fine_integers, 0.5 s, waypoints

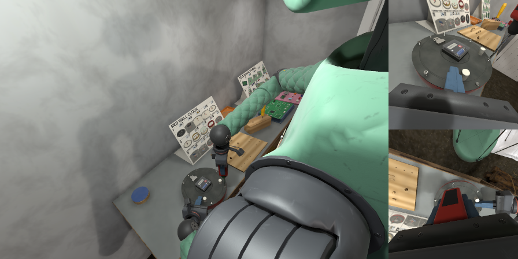R 440 -131 195, 0 0 -100, -51 86 0, 42. L 496 9 53, 47 -79 -40, -86 -51 0, 0. Base. Camera 68 314 888, 61 -52 -60, -72 -67 -16
44010,-13109,19508,-8349,30266,-30,4196,49557,903,5319,19610,-11150,12875,0,0,0,0

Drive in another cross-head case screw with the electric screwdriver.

44142,-13112,18575,-8307,30249,-58,3194,49488,902,4333,19846,-11278,12593,0,3,3,-2
